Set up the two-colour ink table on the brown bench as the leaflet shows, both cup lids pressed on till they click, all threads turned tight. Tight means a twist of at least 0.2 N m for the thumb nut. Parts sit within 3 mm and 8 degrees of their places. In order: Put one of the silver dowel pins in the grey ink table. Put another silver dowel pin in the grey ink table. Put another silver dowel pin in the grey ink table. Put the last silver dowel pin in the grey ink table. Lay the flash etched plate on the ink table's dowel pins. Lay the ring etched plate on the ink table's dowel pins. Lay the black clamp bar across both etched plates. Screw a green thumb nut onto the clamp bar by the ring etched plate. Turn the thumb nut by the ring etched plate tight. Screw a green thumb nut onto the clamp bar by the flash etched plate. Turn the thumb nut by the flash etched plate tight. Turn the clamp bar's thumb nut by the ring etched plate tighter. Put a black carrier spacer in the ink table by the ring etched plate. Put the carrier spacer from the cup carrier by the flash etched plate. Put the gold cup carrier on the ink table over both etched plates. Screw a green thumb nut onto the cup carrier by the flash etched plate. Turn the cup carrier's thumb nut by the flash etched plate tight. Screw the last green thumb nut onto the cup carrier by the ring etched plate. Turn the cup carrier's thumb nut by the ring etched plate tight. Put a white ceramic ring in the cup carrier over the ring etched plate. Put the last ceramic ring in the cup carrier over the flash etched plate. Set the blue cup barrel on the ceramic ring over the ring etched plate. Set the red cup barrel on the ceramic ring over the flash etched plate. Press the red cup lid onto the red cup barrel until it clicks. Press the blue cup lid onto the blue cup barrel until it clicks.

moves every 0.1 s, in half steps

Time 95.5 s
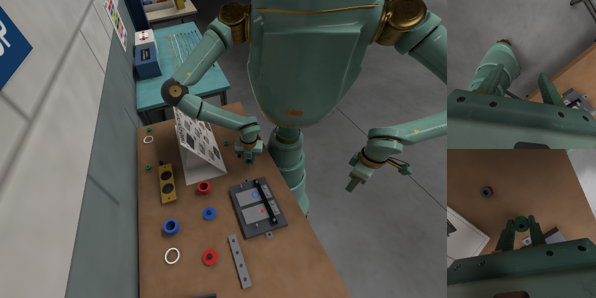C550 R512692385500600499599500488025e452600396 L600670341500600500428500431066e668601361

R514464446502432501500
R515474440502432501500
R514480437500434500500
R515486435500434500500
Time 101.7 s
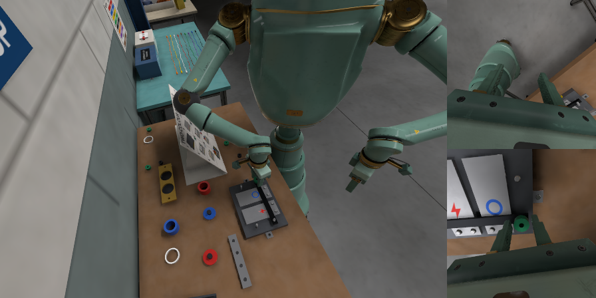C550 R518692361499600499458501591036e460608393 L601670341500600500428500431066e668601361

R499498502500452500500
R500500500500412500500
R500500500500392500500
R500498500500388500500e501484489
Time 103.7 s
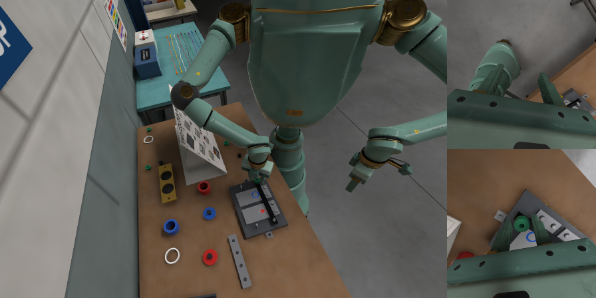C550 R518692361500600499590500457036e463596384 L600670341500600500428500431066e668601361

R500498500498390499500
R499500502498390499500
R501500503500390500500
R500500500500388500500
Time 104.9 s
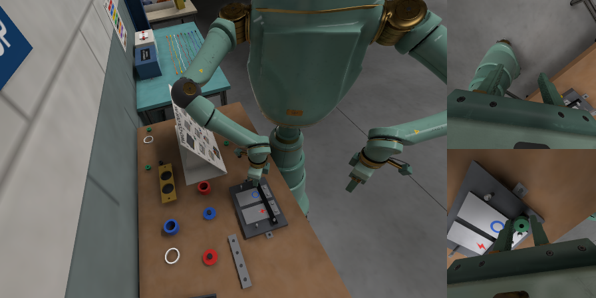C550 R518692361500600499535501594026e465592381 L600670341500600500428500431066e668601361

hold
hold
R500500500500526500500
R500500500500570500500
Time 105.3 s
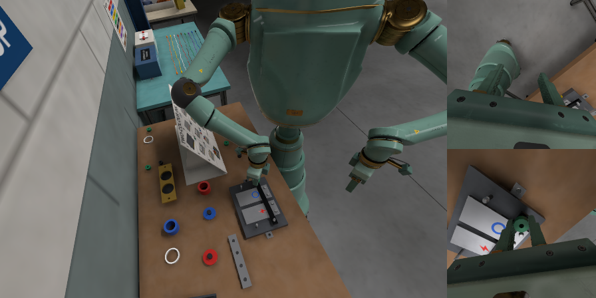C550 R518692361500600499549501587025e465592381 L600670341500600500428500431066e668601361

R500500500500600500500
R500500500500610500500
R500500500500610500500
R500500500500612500500
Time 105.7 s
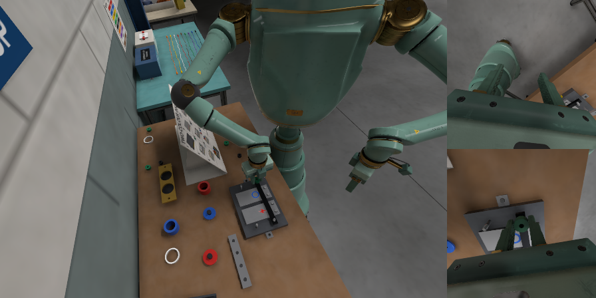C550 R518692361500600499597500524025e464594383 L601670341500600500428500431066e668601361

R500500500500612500500
R500500500500612500500
R500500500500612500500
R500500500500612500500
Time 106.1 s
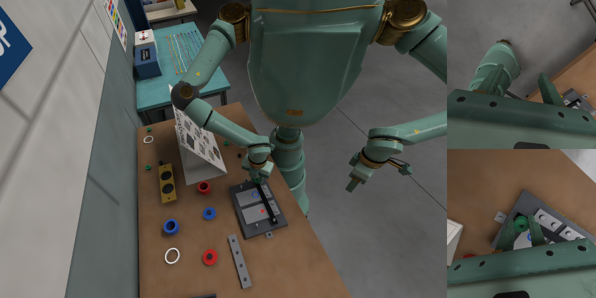C550 R518692361500600499588499452025e462597384 L600670341500600500428500431066e668601361

R500500500500612500500
R500500500500610500500
R500500500500610500500
R500500500500612500500
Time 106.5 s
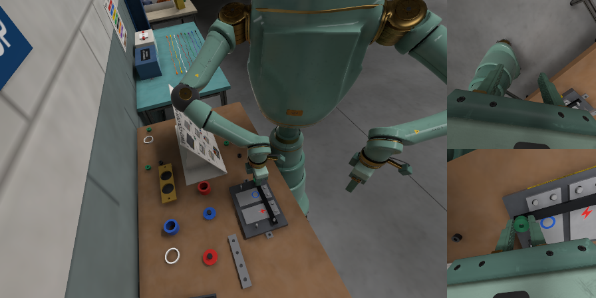C550 R518692361500600499521499402025e462600386 L600670341500600500428500431066e668601361

R500500500500610500500
R500500500500610500500
R500500500500612500500
R500500500500610500500e498506503
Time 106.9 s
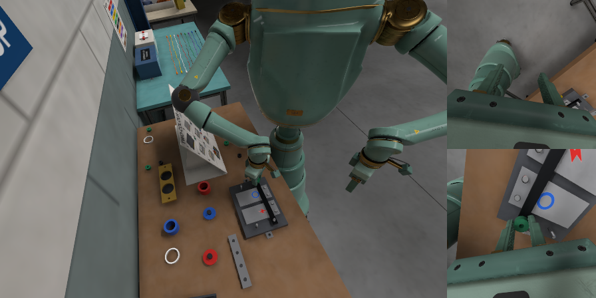C550 R518692361500600499433499426025e461602388 L600670341500600500428500431066e668601361

R500500500500612500500
R500500500500610500500
R500500500500612500500
R502500501500612500500
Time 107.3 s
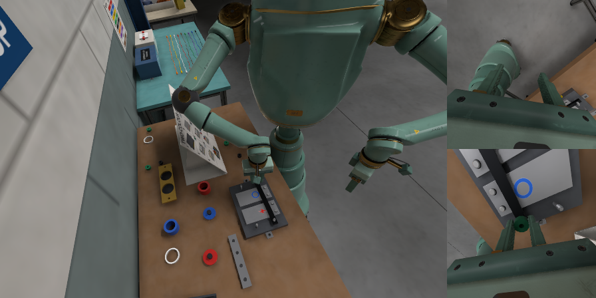C550 R518692361500600499400500502025e460604390 L600670341500600500428500431066e668601360

R502500501500610500500
R502500501500610500500
R502500501500610500500
R502500501500610500500
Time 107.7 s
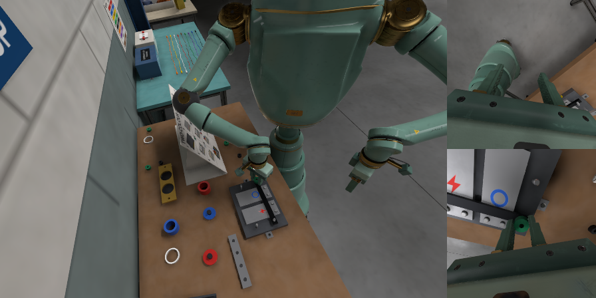C550 R518692361500600499435501576025e460607392 L600670341500600500428500431066e668601360

R502500501500586500500
R502500501500540500500
hold
hold
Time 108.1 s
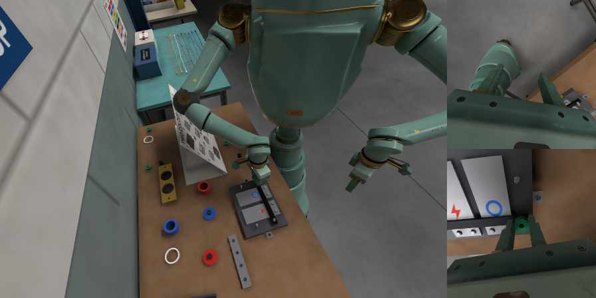C550 R518692361500600499459501591025e460608393 L600670341500600500428500431066e668601360

R502500501500498500511
hold
hold
hold
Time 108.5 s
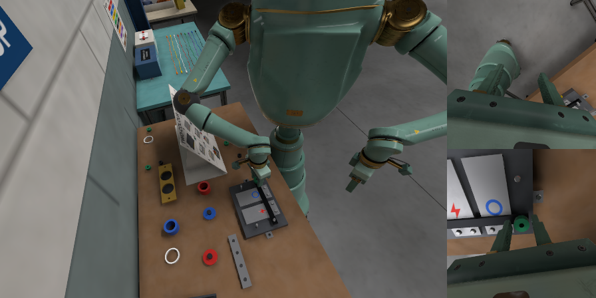C550 R518692361500600499458501591036e460608393 L601670341500600500428500431066e668601360

R499498502500492500500
R499498502500454500500e499490493
R500500500500412500500
R500500500500392500500
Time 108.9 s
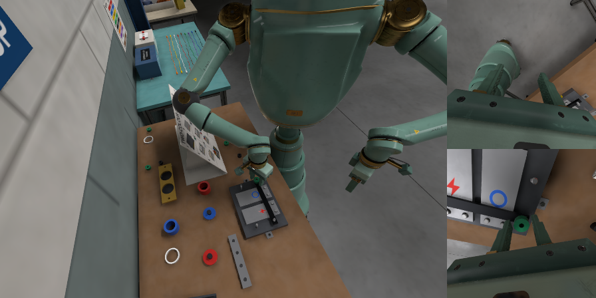C550 R518692361500600499430501571036e460607392 L600670341500600500428500431066e668601360

R500498500500390500500
R500498500500388500500
R500500500500388500500e502484488
R499500502500388500500
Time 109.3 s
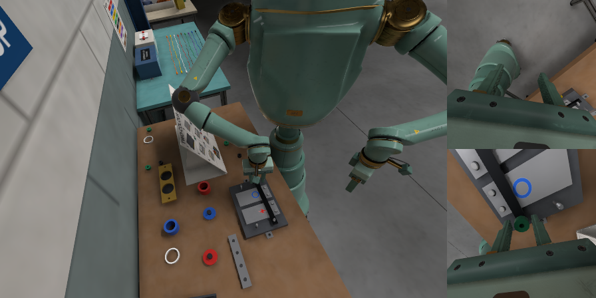C550 R518692361500600499401500484036e460604390 L600670341500600500428500431066e668601360

R500498500500390500500
R500500500500390500500
R500500500500390500500
R499500502499390502500
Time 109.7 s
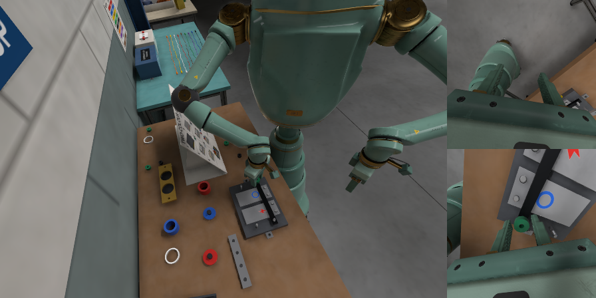C550 R518692361500600499446499416036e461602388 L600670341500600500428500431066e668601360

R500498500499388502500
R500498500500390500500e504484489
R499500502500390500500
R500500500500390500500
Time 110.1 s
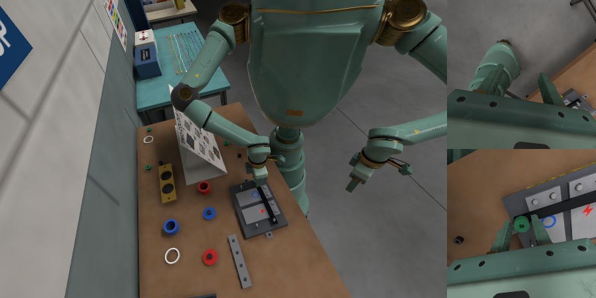C550 R518692361500600499517499402036e461599386 L601670341500600500428500431066e668601360

R500498500500390500500
R499498502500390500500
R500500500500390500500
R500500500500390500500
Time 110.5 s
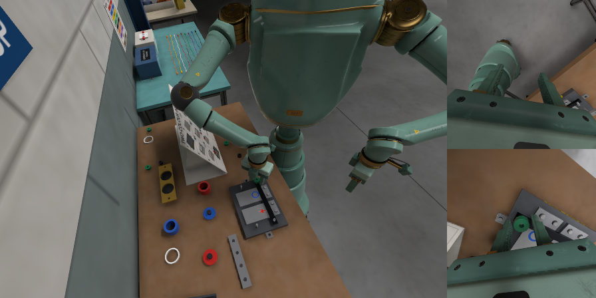C550 R518692361500600499585499447036e462597385 L600670341500600500428500431066e668601360

R502500501500388500500e506486490
R502498501500390500500
R499498502500390500500
R499500502500390500500
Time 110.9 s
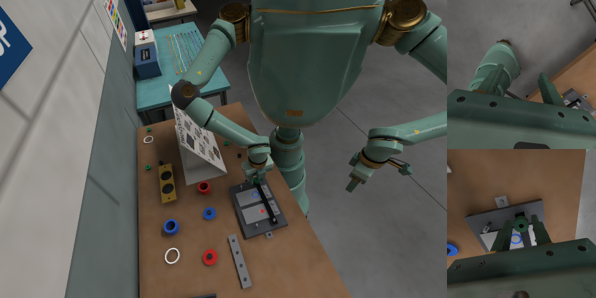C550 R518692361500600499592500539036e464595383 L600670341500600500428500431066e668601360

R500500500500388500500
R500498500500390500500
R500498500500396500500e508486490
R500500500500436500500
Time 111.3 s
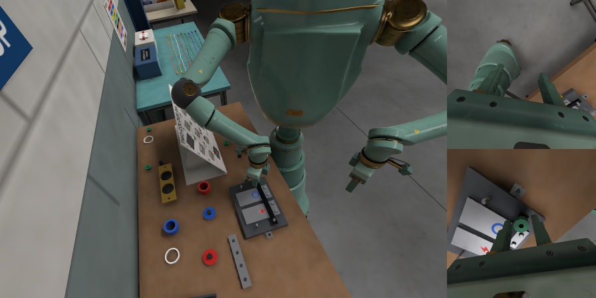C550 R518692361500600499539501592036e465592381 L601670341500600500428500431066e668601361

R500500500500478500500
hold
hold
R500498500500502500463
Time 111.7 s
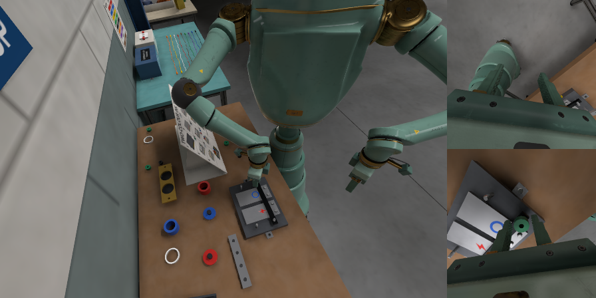C550 R518692361500600499535501594034e465592381 L600670341500600500428500431066e668601361

hold
hold
hold
R500498500498508499500
R500498500498546499500
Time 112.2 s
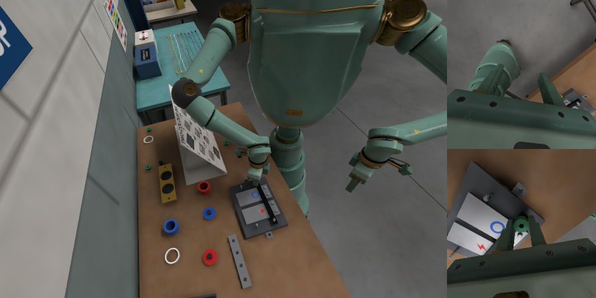C550 R518692361500600499536501593025e465592381 L600670341500600500428500431066e668601361

R500500500500588500500
R500500500500608500500
R500500500500612500500
R500500500500612500500
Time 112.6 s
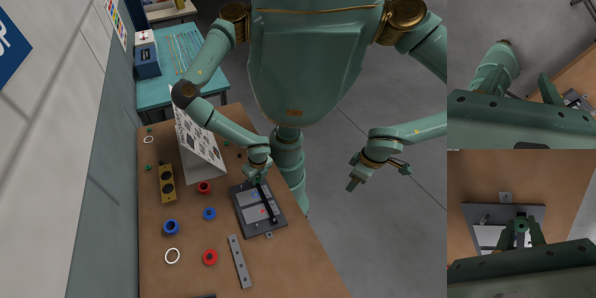C550 R518692361500600499590500543025e464594382 L600670341500600500428500431066e668601361

R500500500500610500500
R500500500500610500500
R500500500500610500500
R500500500500610500500
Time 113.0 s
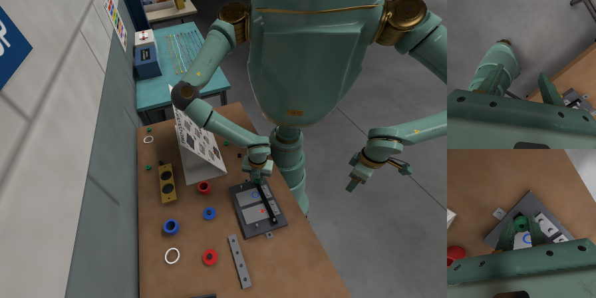C550 R518692361500600499596499471025e463597384 L600670341500600500428500431066e668601361

R500500500500612500500
R500500500500612500500
R500500500500610500500
R500500500500610500500
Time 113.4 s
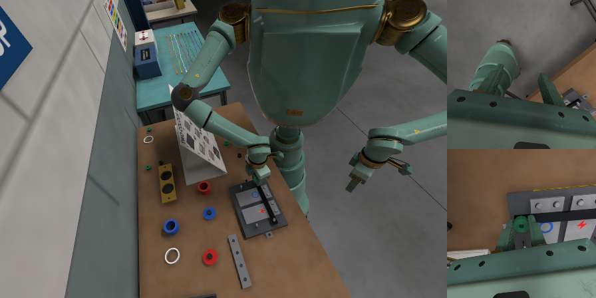C550 R518692361500600499531499405025e462600386 L600670341500600500428500431066e668601361

R500500500500610500500e498506503
R500500500500610500500
R500500500500610500500
R500500500500612500500
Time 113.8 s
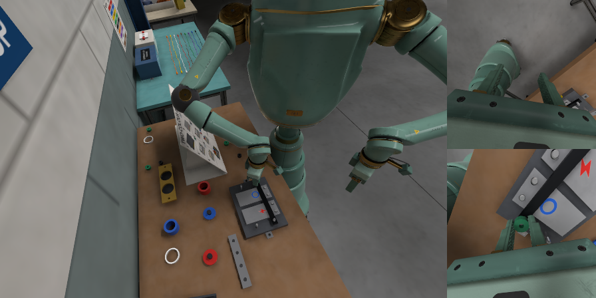C550 R518692361500600499460499408025e461602388 L600670341500600500428500431066e668601360

R500500500500612500500
R502500501500612500500
R502500501500610500500
R502500501500610500500
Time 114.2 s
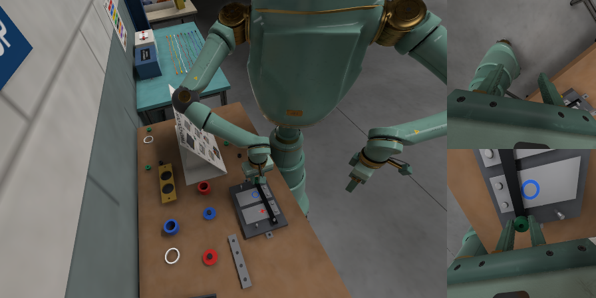C550 R518693361500600499402500480025e460604390 L600670341500600500428500431066e668601360

R500500500500612500500
R500500500500610500500
R500500500500610500500e499506506
R502500501500612500500
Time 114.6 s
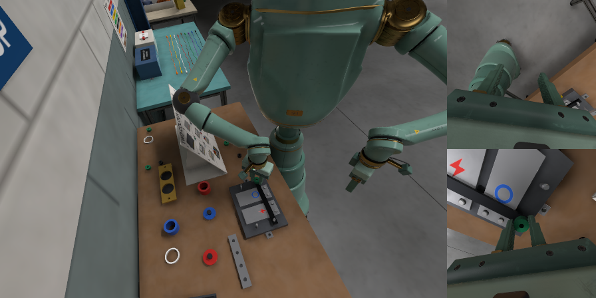C550 R518693361500600499420501560025e460607392 L601670341500600500428500431066e668601361

R502500501500604500500
R502500501500564500500
hold
hold
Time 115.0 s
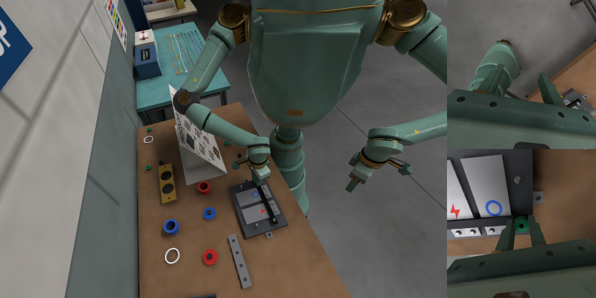C550 R518693361500600499458501591025e460608393 L600670341500600500428500431066e668601361

R502500501500500500500
R502500501500500500511
hold
hold
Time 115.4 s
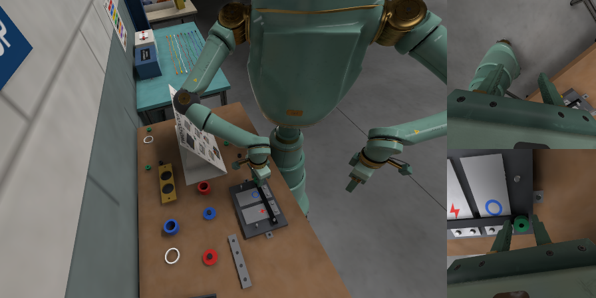C550 R518693361500600499458501591036e460608393 L600670341500600500428500431066e668601361

hold
R497498501500492500500
R500498500500454500500
R500498500500412500500
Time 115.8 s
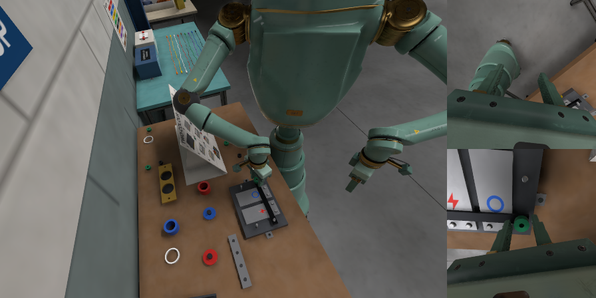C550 R518692361500600499438501578036e460608393 L600670341500600500428500431066e668601361

R500500500500392500500
R499500502500388500500e501486489
R499500502500390500500
R500498500500390500500
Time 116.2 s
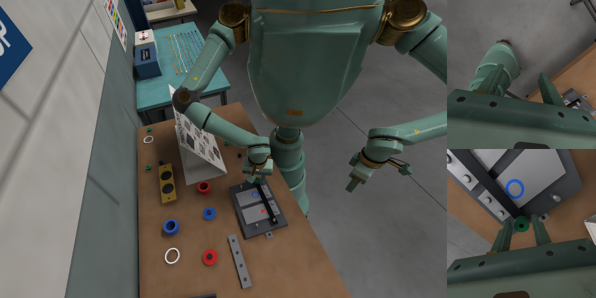C550 R518693361500600499400500506036e460605391 L600670341500600500428500431066e668601361

R500500500500388500500
R500500500500388500500
R499500502500388500500e502486488
R499498502500388500500
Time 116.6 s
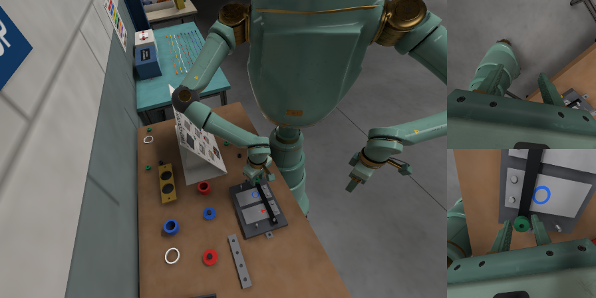C550 R518693361500600499430500429036e461603389 L600670341500600500428500431066e668601360

R500498500500388500500
R500498500500390500500
R500500500500390500500
R500500500500390500500
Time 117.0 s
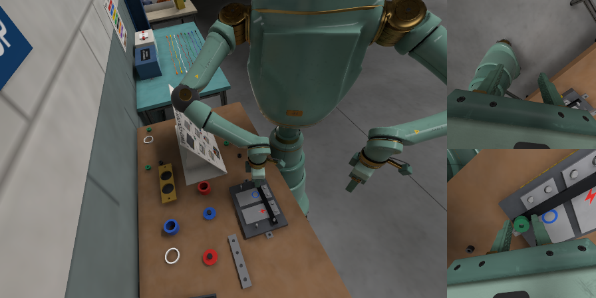C550 R518693361500600499506499400036e461601387 L600670341500600500428500431066e668601360

R500500500500388500500e506486490
R499498502500388500500
R500498500498390499500
R502500501500390500500
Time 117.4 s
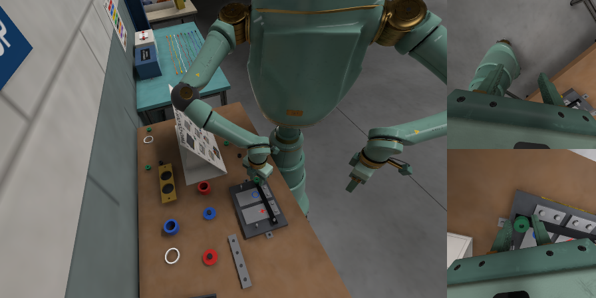C550 R518693361500600499579499439036e462598385 L601670341500600500428500431066e668601361

R500498500500388500500
R500498500500390500500
R499500502500390500500e506486490
R499500502500390500500
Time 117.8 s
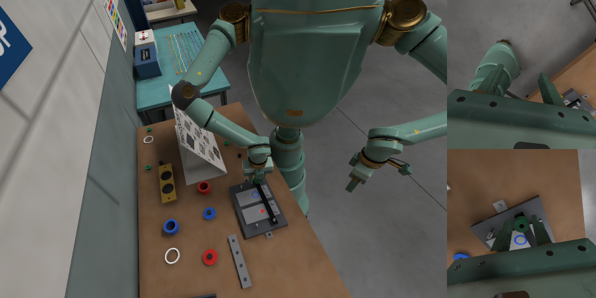C550 R518693361500600499600500508036e463596383 L600670341500600500428500431066e668601360

R500498500500390500500
R500500500500388500500
R500500500500390500500
R499500502500396500500
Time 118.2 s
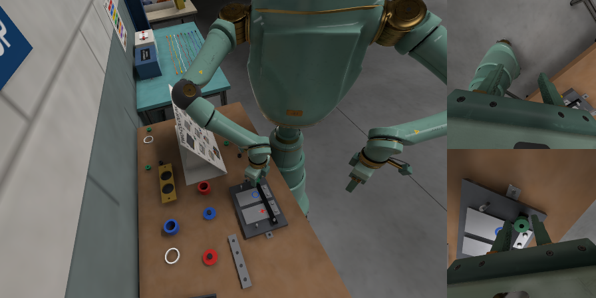C550 R518693361500600499552501586036e465593381 L600670341500600500428500431066e668601360

R500498500500436500500
R500498500
R500500500500498500500
hold
hold
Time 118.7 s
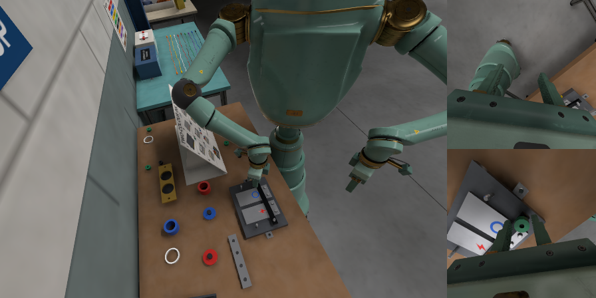C550 R518693361500600499535501594036e465593381 L600670341500600500428500431066e668601360

R501498503500500500463
hold
hold
hold
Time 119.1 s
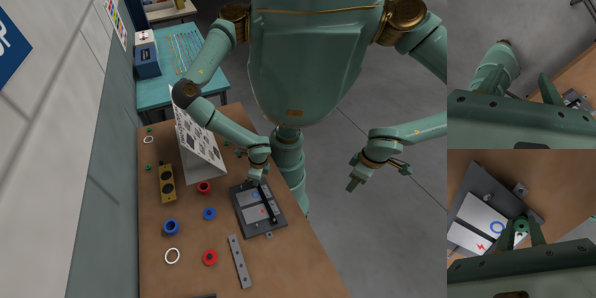C550 R518693361500600499535501594025e465593381 L600670341500600500428500431066e668601360

R500500500500508500500
R500500500500548500500
R500500500500590500500
R500500500500608500500
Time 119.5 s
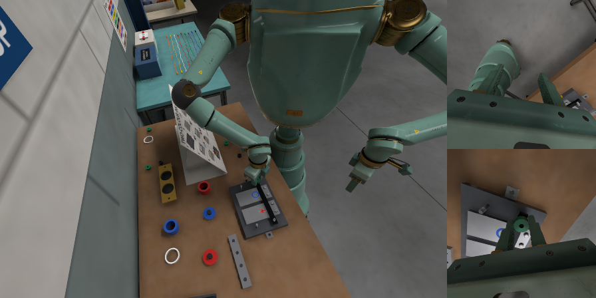C550 R518693361500600499573501569025e465594382 L600670341500600500428500431066e668601360

R500500500498610499500
R500500500498610499500
R500500500500610500500
R500500500500612500500e497506505
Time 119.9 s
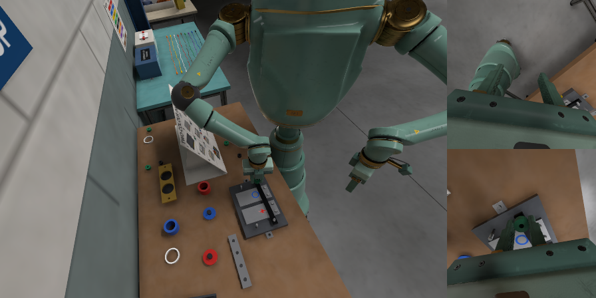C550 R518693361500600499600500491025e463596384 L600670341500600500428500431066e668601360

R500500500500610500500
R500500500500610500500
R500500500500612500500
R500500500498612499500
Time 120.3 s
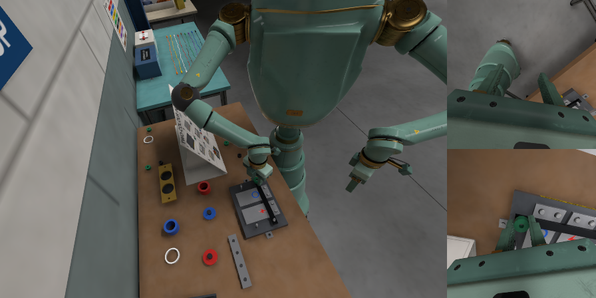C550 R518693361500600499567499426025e462598385 L601670341500600500428500431066e668601361

R500500500498610499500
R500500500500610500500
R500500500500610500500
R500500500500612500500
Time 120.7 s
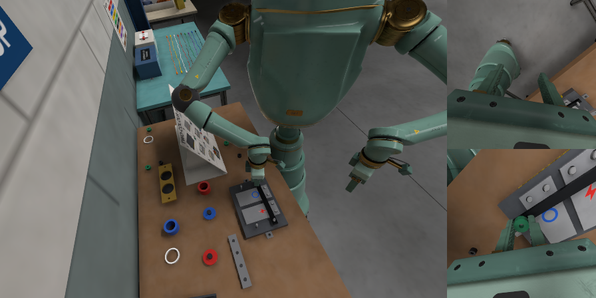C550 R518693361500600499480499402025e461601387 L600670341500600500428500431066e668601361

R500500500500612500500
R500500500500612500500
R500500500500610500500e497506505
R500500500500610500500
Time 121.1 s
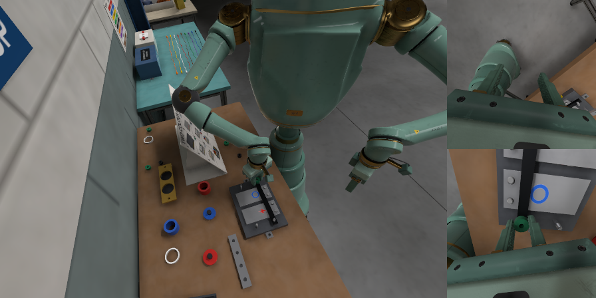C550 R518693361500600499419500442025e461603389 L600670341500600500428500431066e668601360

R502500501500610500500
R502500501500612500500
R500500500500610500500
R500500500500610500500
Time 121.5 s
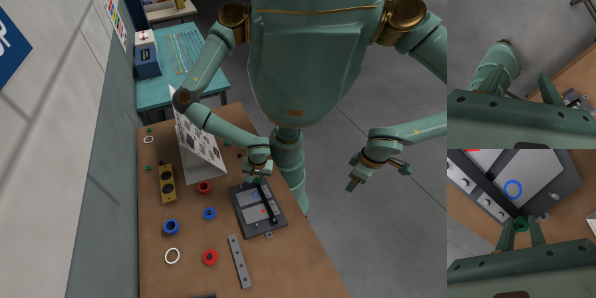C550 R518693361500600499405501532025e460606391 L600670341500600500428500431066e668601360

R500500500500612500500
R502500501500612500500
R502500501500604500500
R502500501500562500500
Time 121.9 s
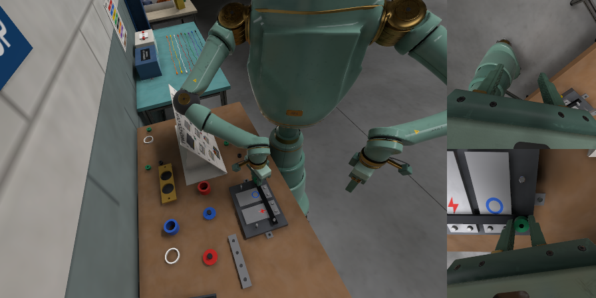C550 R518693361500600499450501587025e460608393 L600670341500600500428500431066e668601360

R502500501500522500500
hold
hold
R502500501500500500511
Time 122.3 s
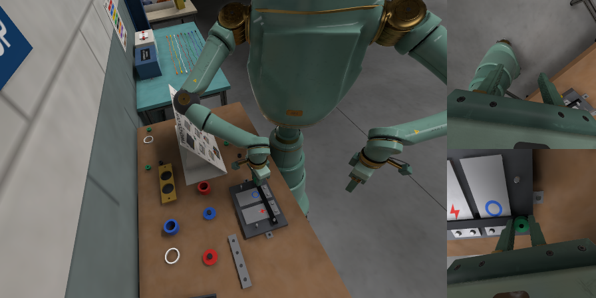C550 R518693361500600499459501591025e460609394 L600670341500600500428500431066e668601360

hold
hold
hold
R499498502500492500500e501492494
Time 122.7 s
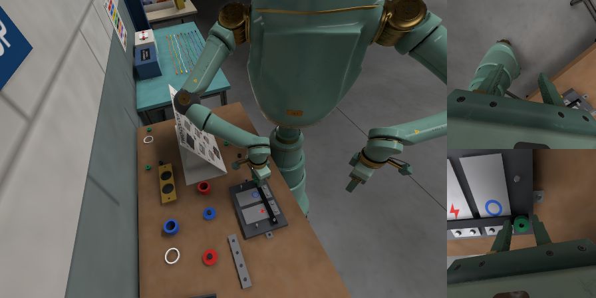C550 R518693361500600499458501591036e460609393 L600670341500600500428500431066e668601361

R499498502500456500500
R500498500500418500500
R500500500499402502500
R500500500500398500500
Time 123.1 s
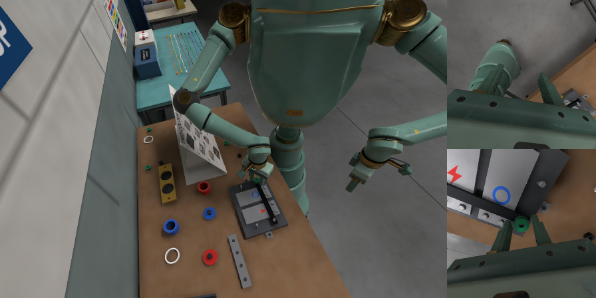C550 R518693361500600499419501559036e460607392 L601670341500600500428500431066e668601361

R500500500500396500500
R498498499500396500500
R500498500500396500500e502486488
R499500502500398500500
